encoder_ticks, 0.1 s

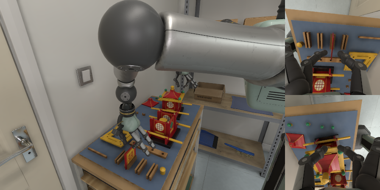R joints 120 59 -126 114 -75 9 -39, 471 -344 192, 1 0 -100, -100 0 -1, 26, tips 0 -23 145, 23 102 129, 0 21 147, -23 103 129. L joints 109 47 -125 109 -65 3 -31, 505 279 127, 3 1 -100, 100 0 3, 27, tips 0 23 145, 23 -103 129, 0 -21 147, -23 -102 129. Torso joints 790. Base. Camera 188 670 556, 48 -79 -39, -86 -51 -5
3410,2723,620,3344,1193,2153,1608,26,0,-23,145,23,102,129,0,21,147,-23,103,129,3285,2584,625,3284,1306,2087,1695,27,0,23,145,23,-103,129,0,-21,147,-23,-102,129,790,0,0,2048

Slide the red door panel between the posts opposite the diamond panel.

3410,2723,620,3344,1193,2153,1608,26,0,-23,145,23,102,130,0,21,147,-23,103,129,3259,2580,620,3274,1324,2069,1690,18,0,18,145,23,-103,129,0,-16,147,-23,-102,130,790,0,0,2048
